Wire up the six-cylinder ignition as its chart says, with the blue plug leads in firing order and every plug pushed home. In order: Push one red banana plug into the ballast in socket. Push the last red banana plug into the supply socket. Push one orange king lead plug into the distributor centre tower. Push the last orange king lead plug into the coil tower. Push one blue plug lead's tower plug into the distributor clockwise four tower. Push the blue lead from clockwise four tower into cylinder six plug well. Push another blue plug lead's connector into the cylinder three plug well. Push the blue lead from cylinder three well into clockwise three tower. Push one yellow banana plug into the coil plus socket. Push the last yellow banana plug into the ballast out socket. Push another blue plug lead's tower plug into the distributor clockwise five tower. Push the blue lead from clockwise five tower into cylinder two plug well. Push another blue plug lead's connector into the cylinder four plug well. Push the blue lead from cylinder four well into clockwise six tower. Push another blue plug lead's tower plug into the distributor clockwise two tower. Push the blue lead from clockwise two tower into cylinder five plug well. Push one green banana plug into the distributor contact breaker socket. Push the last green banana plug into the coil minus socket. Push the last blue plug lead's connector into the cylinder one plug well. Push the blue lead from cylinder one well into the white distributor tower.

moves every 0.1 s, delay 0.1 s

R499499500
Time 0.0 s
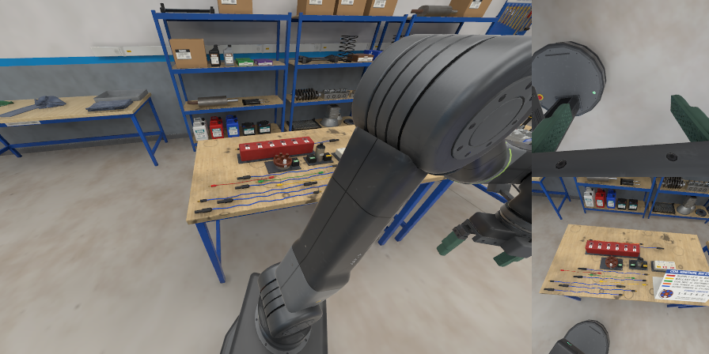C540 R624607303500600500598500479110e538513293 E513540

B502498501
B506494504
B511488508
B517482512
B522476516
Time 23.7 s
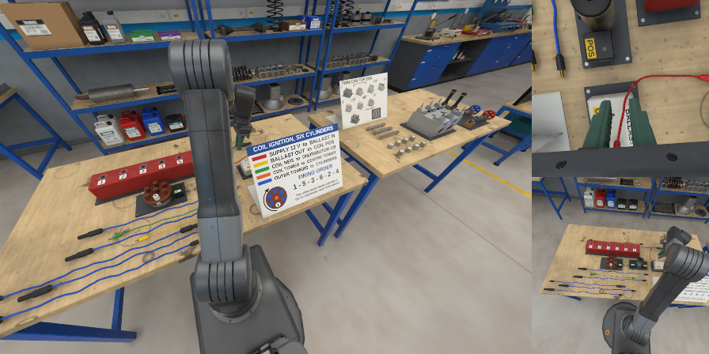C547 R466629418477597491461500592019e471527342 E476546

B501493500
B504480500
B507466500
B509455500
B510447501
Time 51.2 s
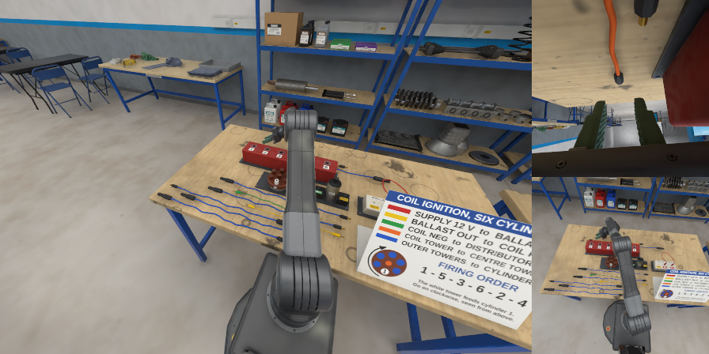C545 R495650480424559529465500407030e527572380 E522544

hold
hold
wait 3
R501498498
hold
hold
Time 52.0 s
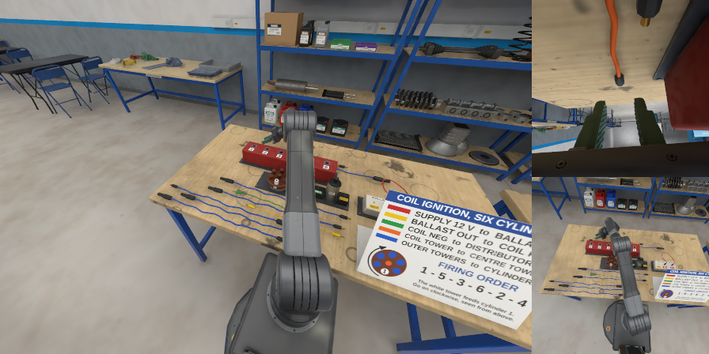C545 R495650480425559529464500407030e527571380 E522544

hold
R494505502
R486512505500500501500
R480517507
R479518508
R479517508
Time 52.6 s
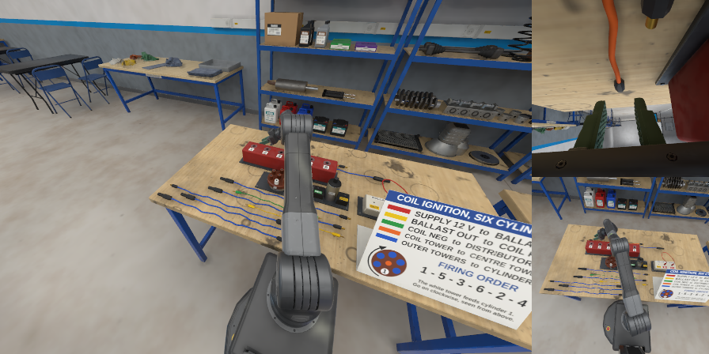C545 R489655483424558529465500406030e522578383 E522544

R482514507
R486510504
R491507502
R496503501
hold
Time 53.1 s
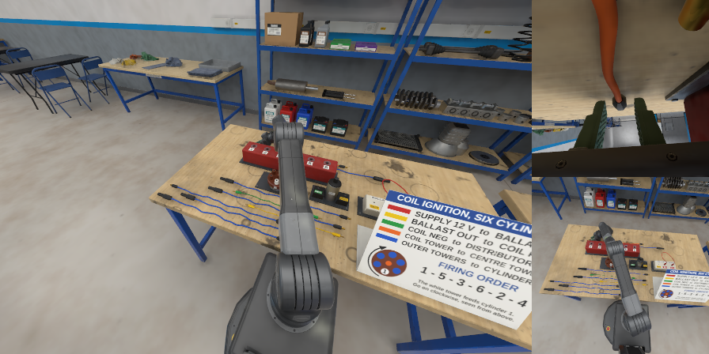C545 R481662486424558529464500407030e519585385 E522544

hold
hold
R500499499500500500470
hold
hold
hold
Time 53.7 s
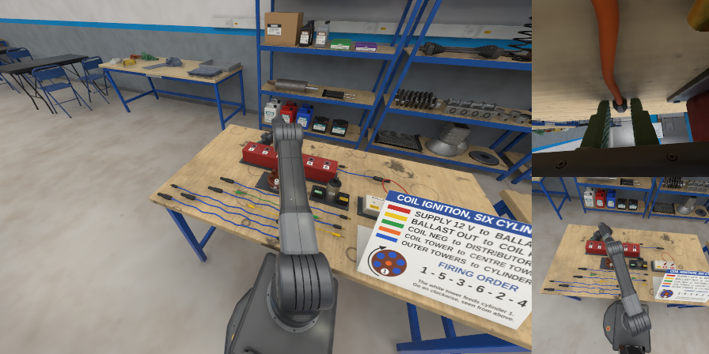C545 R480662486424558529464500407014e519585385 E522544

hold
hold
R501496498
R502492498
R504485498
R506479497
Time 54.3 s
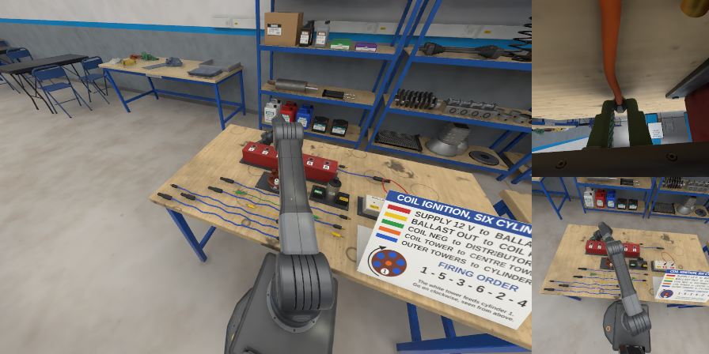C545 R481659486424558529464500407014e519583384 E522544

R505480497
R503489498
hold
hold
hold
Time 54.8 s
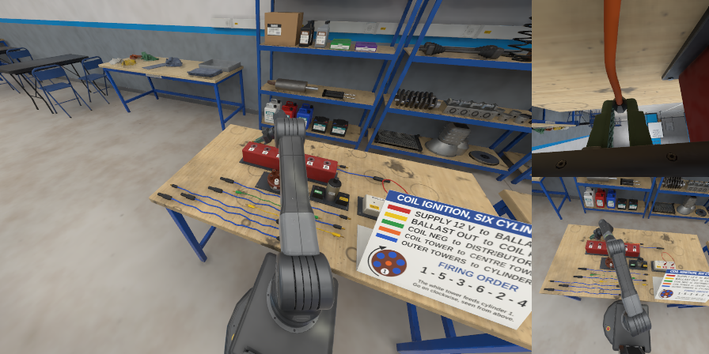C545 R482655486424558529464500407014e520579383 E522544

R501487497498497495500
R502476495496495490500
R504470490496494486500
R505472485497493484500
R507472481498493484500
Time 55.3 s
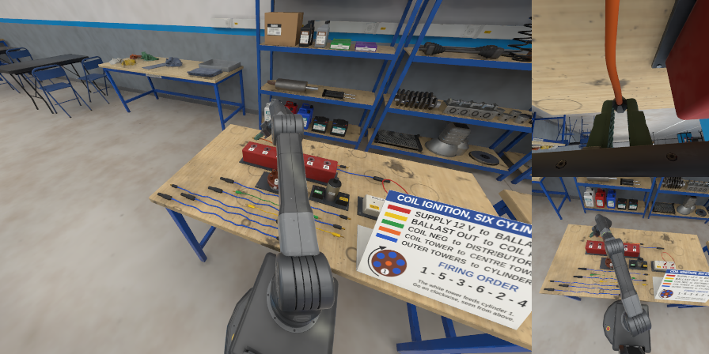C545 R484644482435573519473501404014e516573381 E522544

R509474477499494484500
R510475473499494484500
R510477470500494484500
R511479467500494483500
R511480465500494483500
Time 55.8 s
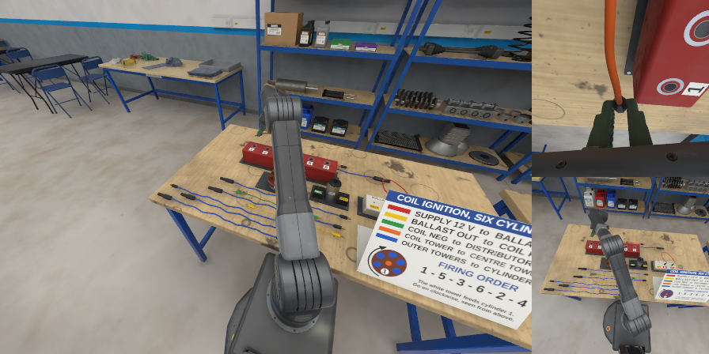C545 R489631468458590513485507401014e511554370 E522544

R512482464500494484500
R512484462500494484500
R513487461500494484500
R514489460499494484500
R515492459499495483500
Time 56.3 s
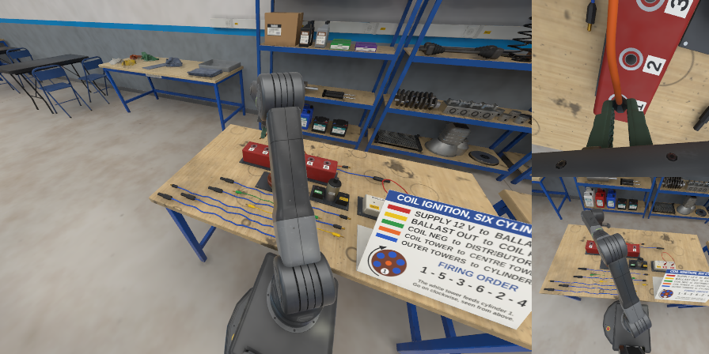C545 R496623448484598510499510401014e508537354 E522544

R514494459499495483500
R515497459498494484500
R516500459498494484500
R516502459498494484500
R515504460498494484500
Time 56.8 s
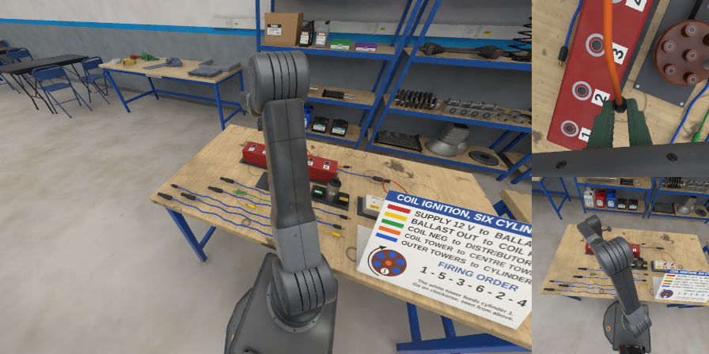C545 R505622427514599508512507401014e505526338 E522544

R515508462498494484500
R516510464499494484500
R515512467500494484500
R514515471500494484500
R512518477501494485500
